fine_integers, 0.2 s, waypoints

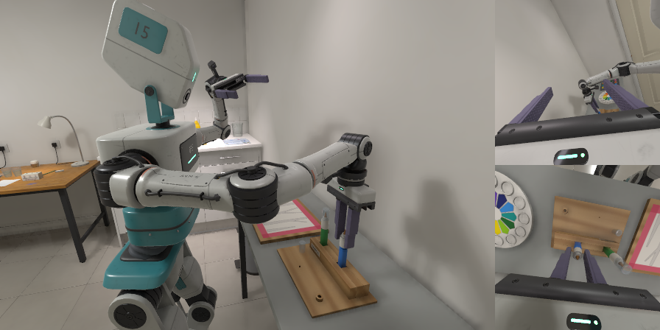R 587 -170 981, -1 0 -100, -25 97 0, 32. L 344 116 1392, 59 -80 -7, -77 -54 -35, 128. Base. Camera 343 -720 1374, -2 95 -30, 100 1 -4
58739,-16956,98133,3943,-31099,35,3197,34379,11608,139173,16394,-12330,18342,12800,0,0,0

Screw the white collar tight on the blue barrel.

58739,-16955,98133,4349,-31045,37,1697,34371,11640,139143,16395,-12329,18341,12800,-19,0,0
